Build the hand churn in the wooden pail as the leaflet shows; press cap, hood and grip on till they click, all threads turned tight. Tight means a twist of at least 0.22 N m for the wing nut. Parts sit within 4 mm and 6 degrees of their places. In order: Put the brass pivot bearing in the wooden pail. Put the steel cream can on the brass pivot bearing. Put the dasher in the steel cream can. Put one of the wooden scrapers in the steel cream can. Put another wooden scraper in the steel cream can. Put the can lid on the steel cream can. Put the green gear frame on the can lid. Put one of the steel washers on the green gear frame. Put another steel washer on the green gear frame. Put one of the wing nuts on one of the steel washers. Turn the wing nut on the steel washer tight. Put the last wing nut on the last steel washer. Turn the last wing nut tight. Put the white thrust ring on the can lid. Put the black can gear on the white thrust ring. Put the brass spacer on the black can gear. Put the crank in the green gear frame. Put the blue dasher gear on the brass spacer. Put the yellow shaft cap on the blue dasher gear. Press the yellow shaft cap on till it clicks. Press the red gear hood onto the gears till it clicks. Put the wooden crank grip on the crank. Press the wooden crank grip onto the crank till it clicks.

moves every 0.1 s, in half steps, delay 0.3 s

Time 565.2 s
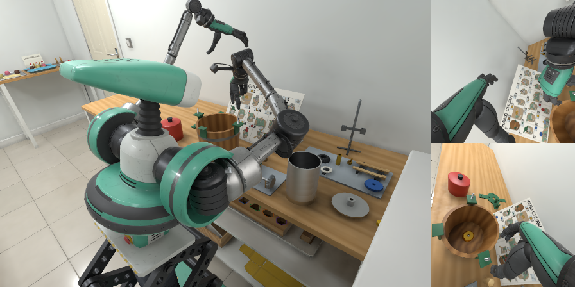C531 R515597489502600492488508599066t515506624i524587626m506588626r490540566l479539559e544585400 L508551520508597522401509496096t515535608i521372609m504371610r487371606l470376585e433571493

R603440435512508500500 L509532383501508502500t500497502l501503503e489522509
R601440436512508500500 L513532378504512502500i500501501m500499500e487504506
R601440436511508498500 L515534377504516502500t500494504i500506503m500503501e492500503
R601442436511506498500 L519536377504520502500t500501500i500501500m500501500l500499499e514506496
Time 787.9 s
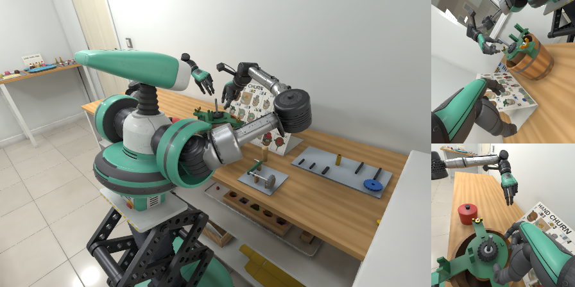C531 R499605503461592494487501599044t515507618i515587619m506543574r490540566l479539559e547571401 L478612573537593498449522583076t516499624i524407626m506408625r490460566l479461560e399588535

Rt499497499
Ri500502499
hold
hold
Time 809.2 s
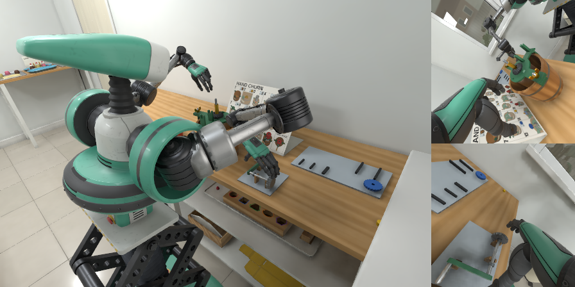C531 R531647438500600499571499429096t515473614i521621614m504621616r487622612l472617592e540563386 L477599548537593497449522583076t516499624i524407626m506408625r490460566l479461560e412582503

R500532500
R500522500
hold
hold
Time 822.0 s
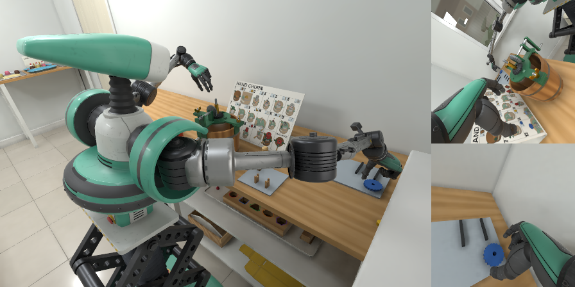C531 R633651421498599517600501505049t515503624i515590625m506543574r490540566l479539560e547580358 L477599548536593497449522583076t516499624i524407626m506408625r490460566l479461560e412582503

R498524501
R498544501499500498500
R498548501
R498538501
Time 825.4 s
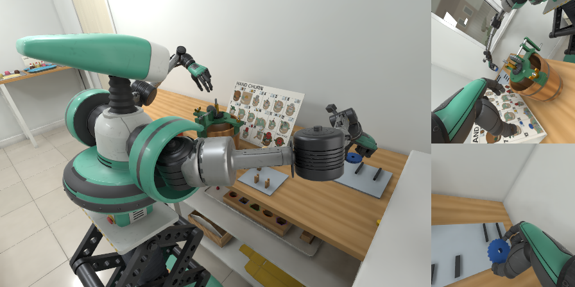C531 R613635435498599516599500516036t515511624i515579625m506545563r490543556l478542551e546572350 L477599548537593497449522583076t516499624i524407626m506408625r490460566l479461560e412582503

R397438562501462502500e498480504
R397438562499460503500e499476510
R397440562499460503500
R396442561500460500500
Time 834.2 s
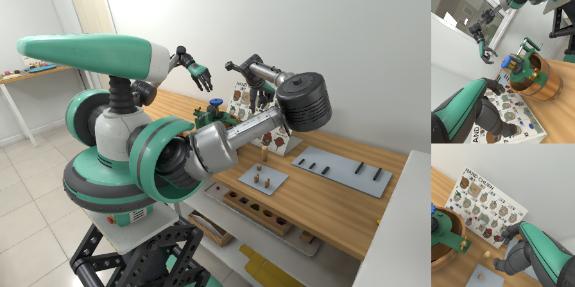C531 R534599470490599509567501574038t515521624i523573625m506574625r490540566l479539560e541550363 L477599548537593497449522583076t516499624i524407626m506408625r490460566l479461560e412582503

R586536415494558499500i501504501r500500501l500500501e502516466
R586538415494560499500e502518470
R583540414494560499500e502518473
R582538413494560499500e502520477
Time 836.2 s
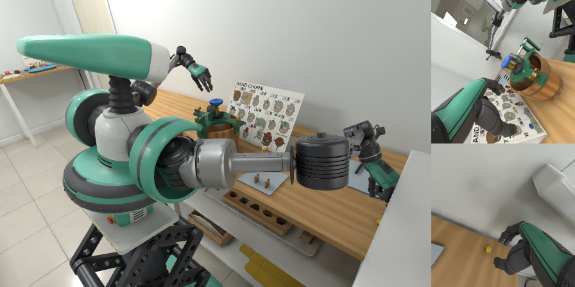C531 R616644384499600499557500418034t515523625i524571625m506572625r490541566l478539560e545572344 L477599548537593497449522583076t516499624i524407626m506408625r490460566l479461560e412582503

hold
hold
R498518501
R498538501
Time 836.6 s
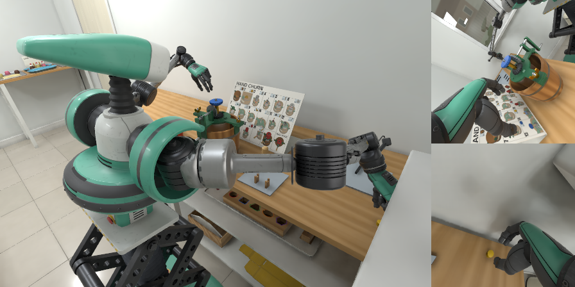C531 R618650381500600498554499416034t515523625i524571625m506572625r490541566l478539560e546574346 L477599548537593497449522583076t516499624i524407626m506408625r490460566l479461560e412582503

R498554501
R500556500502500499500m500499500
R499546498
R499530498
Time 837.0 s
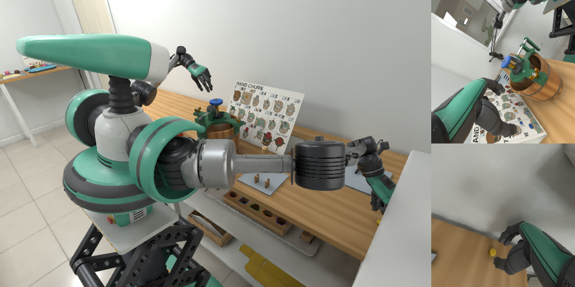C531 R617655382500600498554499416034t515523625i524571625m506572625r490541566l478539560e546576347 L477599548537593497449522583076t516499624i524407626m506408625r490460566l479461560e412582503

R498514501
hold
hold
Rt500504500i500497500m500497500
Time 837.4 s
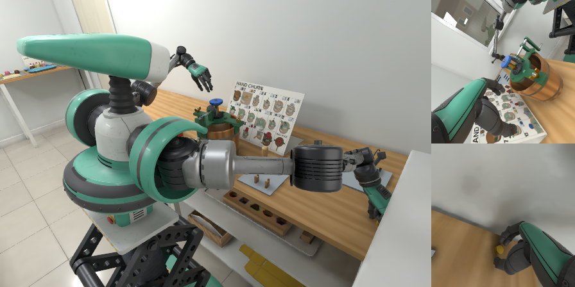C531 R617664382500600499554499416034t515522625i524571625m506571625r490541566l478539560e546580349 L477599548537593497449522583076t516499624i524407626m506408625r490460566l479461560e412582503

Rt500506500i500495500m500495500
Rt500506500i500495500m500495500
Rt500505500i500494500m500495500
Rt500505500i500494500m500495500
Rt500505500i500494500m500495500
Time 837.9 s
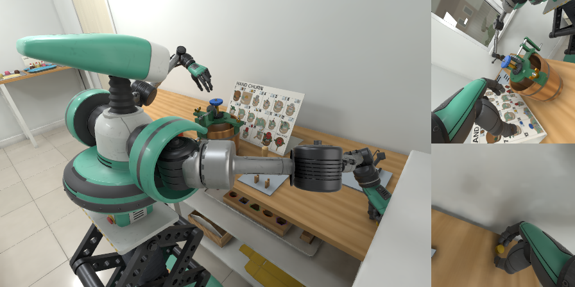C531 R617664382500600499554499416030t515524625i524569625m506569625r490541566l478539560e546580350 L477599548537593497449522583076t516499624i524407626m506408625r490460566l479461560e412582503

Rt500505500i500494500m500495500
Rt500500499i500499500m500495500
Rt500504499i499497499m500499499
Rt501510497i499495498m500498498r500500499l501500499
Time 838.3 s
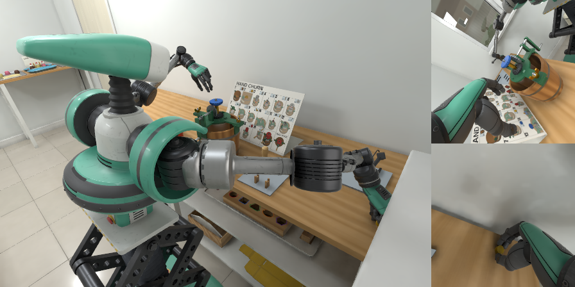C531 R617664382500600499554499416016t515531625i524562626m506562626r490541566l478539560e546580350 L477599548537593497449522583076t516499624i524407626m506408625r490460566l479461560e412582503

Rt501515496i499494498m500496498r500500497l501500497
Rt501512497m500496498
Rt501510497r500500497l501500497
Rr500500497l501500497
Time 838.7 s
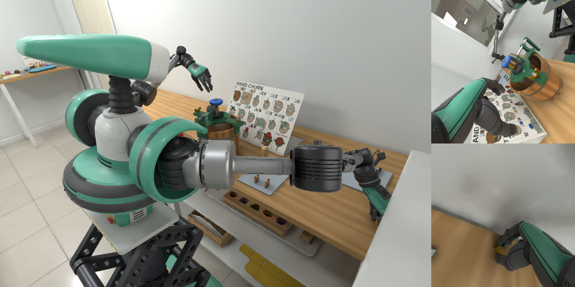C531 R617664382500600499554499416014t515531625i524560626m506560625r490541566l479539560e546580350 L477599548537593497449522583076t516499624i524407626m506408625r490460566l479461560e412582503

Rt502510497
Rt502511497i498493498r500500497l500500498
Rl500500498
R500496500r499500497l500500498
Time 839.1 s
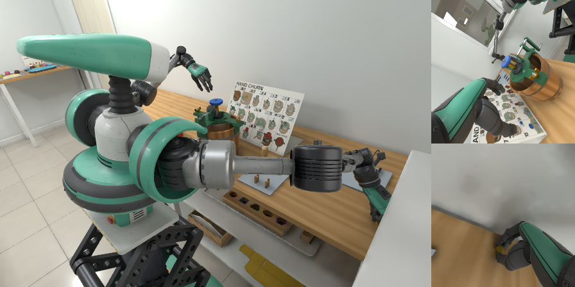C531 R617664382500600499554499416013t515533624i524560626m506560625r490540562l480539556e546580350 L477599548537593497449522583076t516499624i524407626m506408625r490460566l479461560e412582503

R500476500t501512497m500495499l500501498
R496452505r500501498
R480432520m499495498l500501499
R460424537i499492497l500501499e498466485
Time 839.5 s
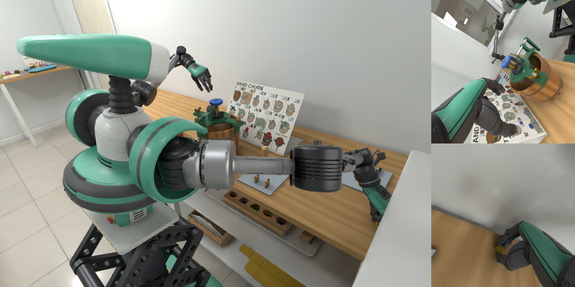C531 R617664382500600499554499416013t515533624i524561626m506560625r490540559l479539553e546580350 L477599548537593497449522583076t516499624i524407626m506408625r490460566l479461560e412582503

R439424560t502513496r499501499e499462498
R422432575t502514496m500495498l500501499
R414438585499496503500r499501499
R411444584499492503500r500502499
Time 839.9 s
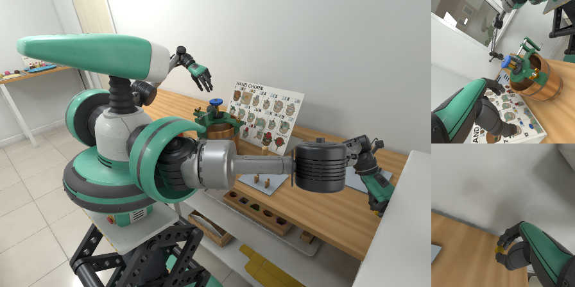C531 R613652385500600499554499416013t515533625i524560626m506559625r490541557l479541552e546575346 L477599548536593497449522583076t516499624i524407626m506408625r490460566l479461560e412582503

R412446586501484502500
R412448586500474500500e500472526
R410446585498464501500
R410446585499458503500
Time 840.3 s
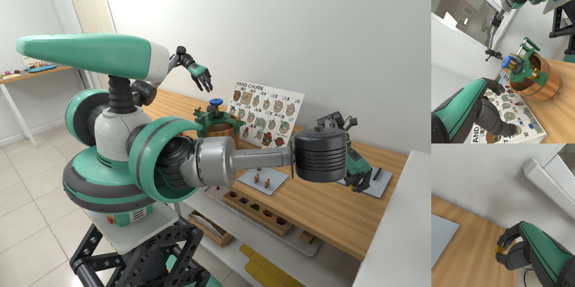C531 R599640399500600499556499417012t515533625i524560626m506559625r490542556l478542551e546570348 L477599548537593497449522583076t516499624i524407626m506408625r490460566l479461560e412582503

R411446584501454502500
R411448584501450502500e497472533
R413446583500448500500e493468538
R411446584500446500500e491466539
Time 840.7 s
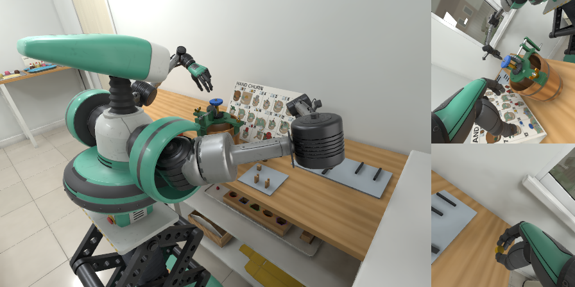C531 R579628418500600499574499432012t515533625i524560626m506559625r490543556l478542551e546565353 L477599548537593497449522583076t516499624i524407626m506408625r490460566l479461560e412582503

R410448583500442500500e490468540
R413446583499440503500
R415444582501440502500
R412446582501442502500
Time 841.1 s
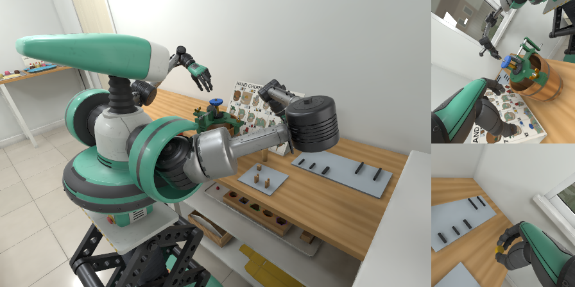C531 R561617435501600499593499463012t515533625i524560626m506559625r490543556l478542551e544559361 L477599548536593497449522583076t516499624i524407626m506408625r490460566l479461560e412582503

R413446583500442500500e481470545
R413446583500442500500e479472546
R413446583501442502500e478476547
R413446583501444502500e474476549
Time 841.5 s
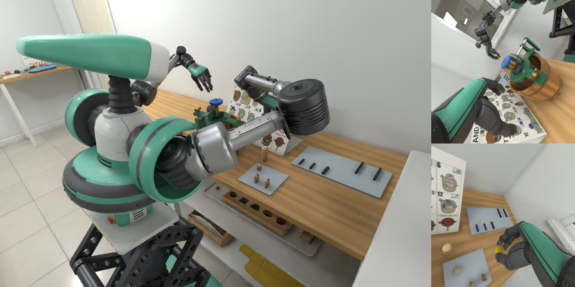C531 R546608450500600499600500499012t515533625i524560626m506559625r490543556l478542551e542553369 L477599548537593497449522583076t516499624i524407626m506408625r490460566l479461560e412582503

R413446583501448502500e470478554
R411448584501450502500e466482559
R412450586503454501500e461484562
R412454586503458501500
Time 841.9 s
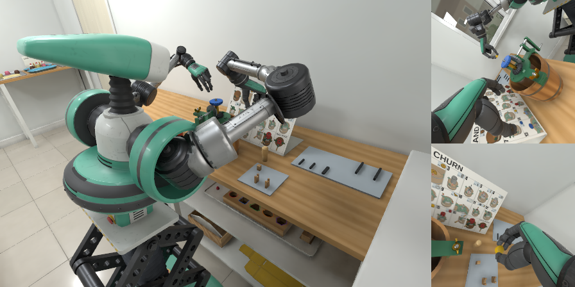C531 R526596469500600498590500543012t515533625i524560626m506559625r490543556l478542551e537547380 L477599548537593497449522583076t516499624i524407626m506408625r490460566l479461560e412582503

R411458587502464499500
R413468583500470500500
R424490571501480502500e445500563
R443514555503490501500
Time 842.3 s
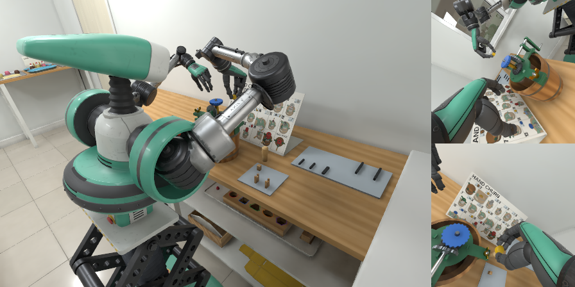C531 R508586487501600499571500570012t515533625i524560626m506559625r490543556l478542551e529544393 L477599548536593497449522583076t516499624i524407626m506408625r490460566l479461560e412582503

R468532532
R489540512
R501528502
hold
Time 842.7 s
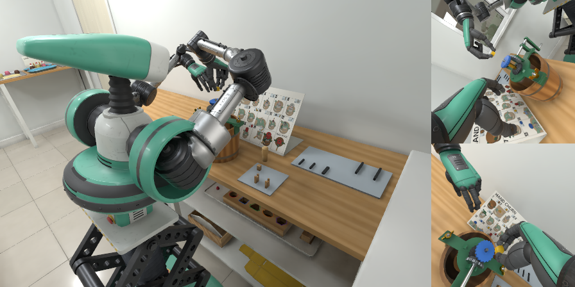C531 R492583501501600498559501581012t515533625i524560626m506559625r490543556l478542551e518544406 L477599548537593497449522583076t516499624i524407626m506408625r490460566l479461560e412582503

hold
hold
R499510498501500502500
R499520498
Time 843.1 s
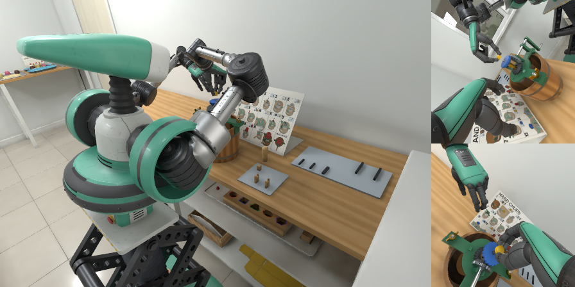C531 R490589503501600499559500581012t515533625i524560626m506559625r490543556l478542551e517546408 L477599548536593497449522583076t516499624i524407626m506408625r490460566l479461560e412582503

R499524498
R499520498t500513496i498491497
R499516498
R499514498t500510497i498494498m500497499
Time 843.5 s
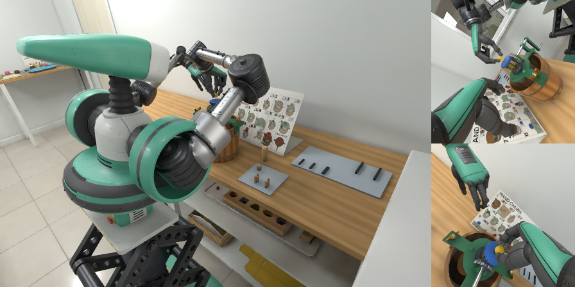C531 R490591503500600500559500581012t515533625i524560626m506559625r490543556l478542551e518547408 L477599548537593497449522583076t516499624i524407626m506408625r490460566l479461560e412582503

Rt501503499i500498499m500499499
Rt501499500i500501500m500500499
Rt501499500i500501500m500501500
Rt501499500i500502500m500502500
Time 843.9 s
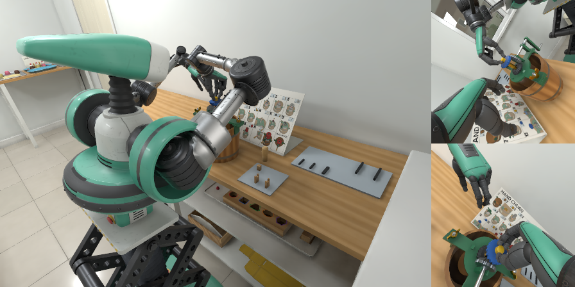C531 R490594503500600500559500580012t514533625i524560626m506560625r490543556l478542551e519549408 L477599548537593497449522583076t516499624i524407626m506408625r490460566l479461560e412582503

Rt500498500i500502500m500503500
R500500500t500495500i500505500m500506500r500499501l500499501
Rt500492500i500508500m500508500r500499502
Rt500494500r500498506l500499504
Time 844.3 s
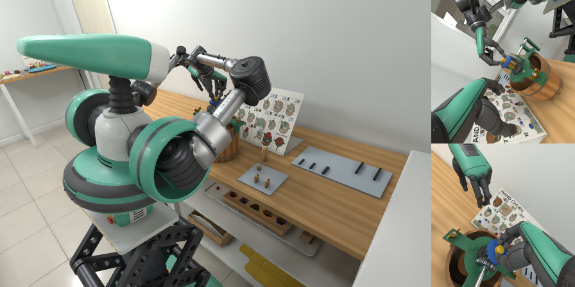C531 R490595503500600500559500580017t515531625i524563626m506562625r490543556l478542551e519549408 L477599548537593497449522583076t516499624i524407626m506408625r490460566l479461560e412582503

Ri499503500r500499504l501499504
Rr500499506l501499506
Rr500499505
R500498500r500498503l500499504
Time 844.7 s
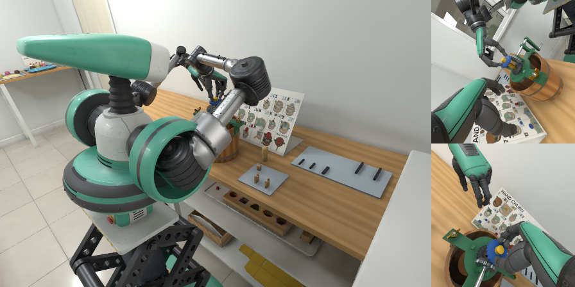C531 R490595503500600500559500580032t515524625i524570626m506570625r490541560l478540553e519549408 L477599548537593497449522583076t516499624i524407626m506408625r490460566l479461560e412582503

R500490500r500500502l500500502
R499484498r500500501
R499486498
hold
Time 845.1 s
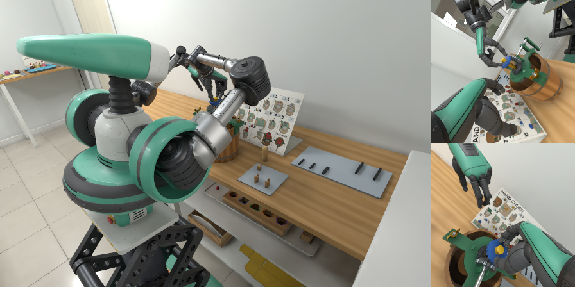C531 R490595503500600500559500580032t515523625i523570626m506570625r490540565l479539558e519549408 L477599548537593497449522583076t516499624i524407626m506408625r490460566l479461560e412582503

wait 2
Rt505502500i501504500m500501501
Rt528515497i502522500m501514504r500499505l500500501
Rt547535485i503546492m500541502r498509535l500500516
Rt546553469i502562475m499560492r494551554l493522540
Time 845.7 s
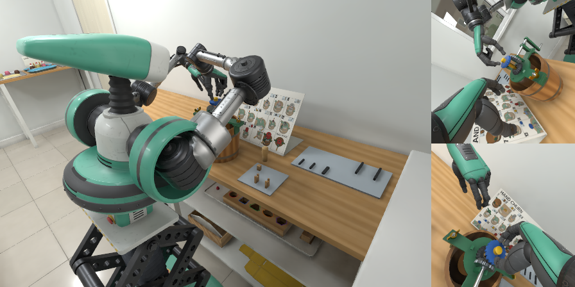C531 R490592503500600500559500581032t515523625i523570626m506570625r490540566l478539559e519548408 L477599548537593497449522583076t516499624i524407626m506408625r490460566l479461560e412582503

Rt520560457i501545476m498560478r493595531l481565536
Rt493550462i500523483r494588500l482577511
Rt485529478i500509491m499517487r499550482l487559486
Ri500506494m500509491r500514490l497521487
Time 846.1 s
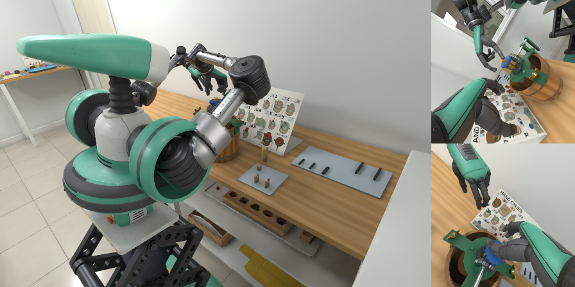C531 R490592503500600500559500580044t563555612i526616618m506611628r488550604l479541580e519548408 L477599548537593497449522583076t516499624i524407626m506408625r490460566l479461560e412582503

Rt495503500m500506494r500509491l500507493
R501504502505500497500l501503497e500492496
R502516506514500491500m500502498
R504530510523500483500t498501500r500502498
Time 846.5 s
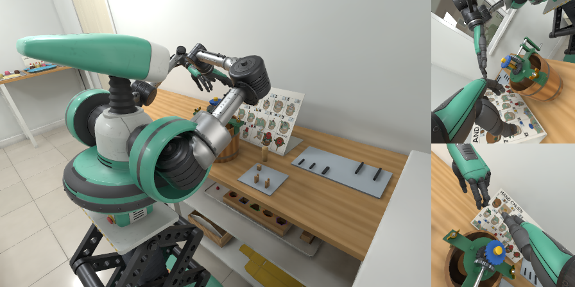C531 R490592503500600500559500581028t558603574i527642598m505649606r483638605l459620589e519548408 L477599548537593497449522583076t516499624i524407626m506408625r490460566l479461560e412582503

R504544514530500476500t501500500l500503497
R505552516535502473500
R505556516537500472500t499500500
R504552514532500475500t499500500
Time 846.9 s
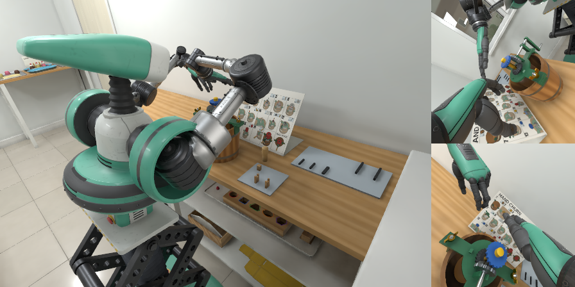C531 R490595504504600506559493580030t556604574i527644597m505653602r482644598l460622587e519547407 L477599548537593497449522583076t516499624i524407626m506408625r490460566l479461560e412582503

R502548511524500482500e492518517
R500542507515500490500e491514515
R500536504507500496500
R501530502
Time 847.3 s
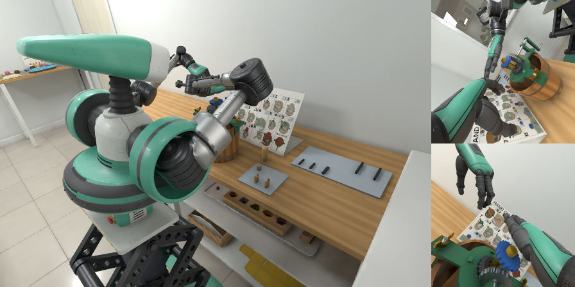C531 R492606508524592531555461574030t555604574i527644597m505653602r482645597l460623586e519550408 L477599548537593497449522583076t516499624i524407626m506408625r490460566l479461560e412582503

R502526499
R501530497
R502538499
R500542500
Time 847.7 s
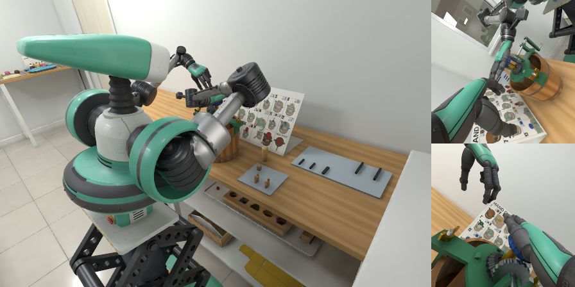C531 R493613510528588538553453571030t555604574i527644597m505653602r482645597l460623585e518553411 L477599548537593497449522583076t516499624i524407626m506408625r490460566l479461560e412582503

Rt499500500
R502530499
R503512501t499501500
R501496502e498492497
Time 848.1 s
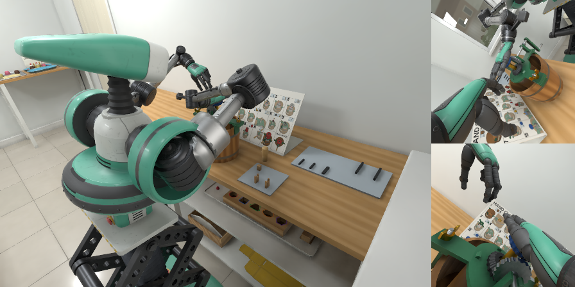C531 R493614510528588538553453571030t555604574i527644597m505653602r482645597l460623585e518554411 L477598547537593498449522583076t516499624i524407626m506408625r490460566l479461560e412582503

R501480502t501500500e498484494
R500474500e498484494
Rt501499500
hold
